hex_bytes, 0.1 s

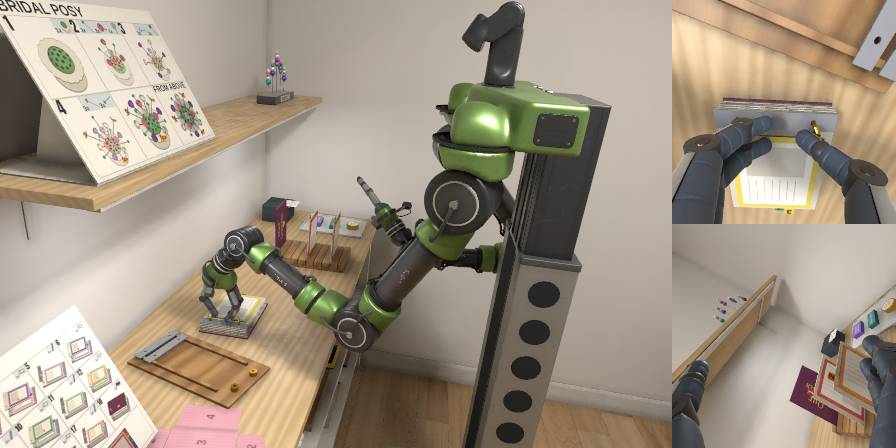R 133 468 1452, -41 -17 90, 43 83 35, 126, tips 0 -81 142, 12 79 143, -12 79 143. L -258 701 1122, 1 100 9, -98 0 21, 21, tips 0 20 146, 12 -19 147, -12 -18 146. Base. Camera 760, 2 36 93, 100 -6 0

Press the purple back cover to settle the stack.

8008008008008008000008008008008008008008008008007F780281F800800800CA9800800800800800800800800800800800800
